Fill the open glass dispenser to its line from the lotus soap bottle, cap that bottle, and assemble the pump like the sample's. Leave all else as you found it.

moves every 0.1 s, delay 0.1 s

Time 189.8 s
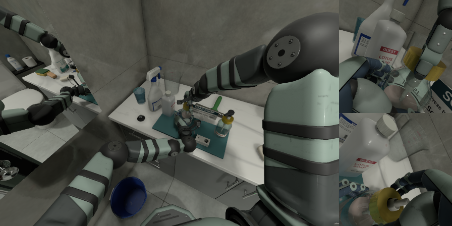C548 R526614363500600499477501597057t513505605i520574606m506573606r492534555e550517291 L524629363552525582584501446060t515495605i519423605m504423605r490424602e456597290 E488548

R498500498500448500500
R498499498499448500500
R498499498499448500500
R499499499500448501500
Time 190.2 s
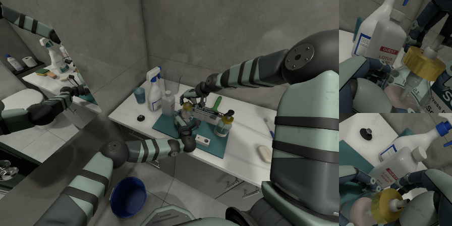C548 R526614363501600500417501556057t513505605i520574606m506573606r492534556e563524297 L524629363552525582584501446060t515495605i519423605m504423605r490424602e456597290 E488548

R498500498500448501500
R500500498500461500500
R500500498500482500500
R499498498500496500500
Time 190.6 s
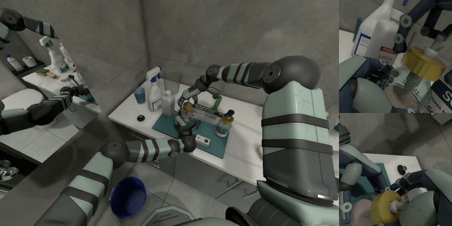C548 R526614363500600501401500490057t513505605i520574606m506573606r492534556e565538306 L524629363552525582584501446060t515496605i519423605m504423605r490424602e456597290 E488548

hold
hold
hold
R499500499500502500500t500501500i500499500m500498500
